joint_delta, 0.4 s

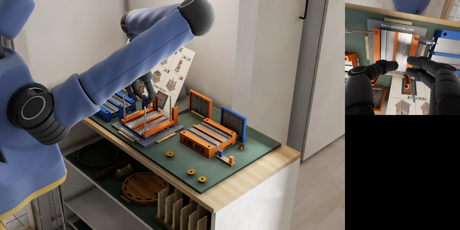R joints 123 23 -115 122 -65 20 92, 614 -33 134, 1 0 -100, -8 100 0, 18, tips 0 -21 159, 15 19 161, -15 19 160. Torso joints 609. Camera -581 -1558 1247, 57 64 -52, 75 -67 0

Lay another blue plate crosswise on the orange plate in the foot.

R536413524454523562186501t500500499i500501499m500501500 T499
